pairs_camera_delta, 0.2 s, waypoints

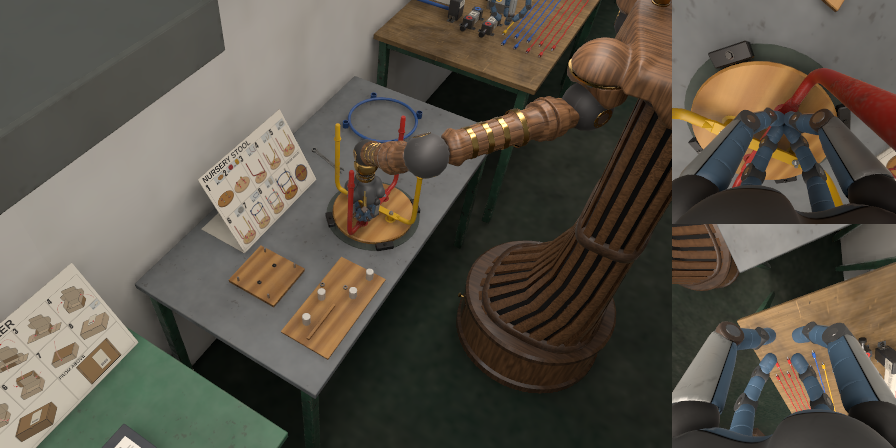R 647 -784 2269, -1 66 75, 13 -75 65, 40, tips 0 -30 179, 30 0 179, 0 30 179, -29 0 178. L 92 -31 2041, 0 66 75, -74 50 -45, 6, tips 0 13 179, 12 1 179, 0 -13 179, -12 0 178. Base. Camera 1579, 1 -66 -75

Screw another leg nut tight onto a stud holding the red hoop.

R: position x=+0 y=+0 z=+0 grip=+1 index index_x=+0 index_y=+0 index_z=+0 middle middle_x=+0 middle_y=+0 middle_z=+0 ring ring_x=+0 ring_y=+0 ring_z=+0 | L: position x=+0 y=+0 z=-1 rotation rx=+0.0 ry=+6.2 rz=+7.0 grip=-3 thumb thumb_x=+0 thumb_y=-1 thumb_z=-1 index index_x=-6 index_y=+0 index_z=-3 middle middle_x=+0 middle_y=+2 middle_z=-1 ring ring_x=+5 ring_y=+0 ring_z=-2 | base forward=+0 left=+0 turn_left=+0.0
